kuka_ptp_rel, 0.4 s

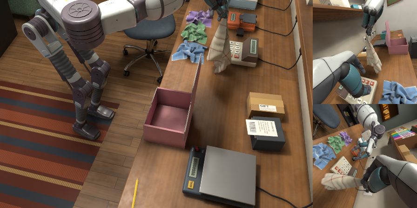R joints 109 32 -83 97 81 -46 -41, 802 79 1089, 56 6 -82, -11 99 0, 0, tips 14 53 152, 29 59 154, 9 55 79. L joints 55 46 -19 99 80 -70 -13, 735 265 964, -3 -31 -95, -77 62 -17, 27, tips 21 -25 153, 22 -91 155, 9 -54 93. Torso joints 475. Base. Camera 1004 -1024 1743, -28 60 -75, 91 42 0

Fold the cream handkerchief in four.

R: PTP_REL {A1 -0.02, A2 -0.28, A3 0.01, A4 -0.38, A5 0.05, A6 -0.03, A7 -0.15}
R: GRIP(0.2)
L: PTP_REL {A1 -0.01, A2 -0.01, A3 0.03, A4 -0.15, A5 0.08, A6 0.00, A7 -0.14}
L: GRIP(27.2)
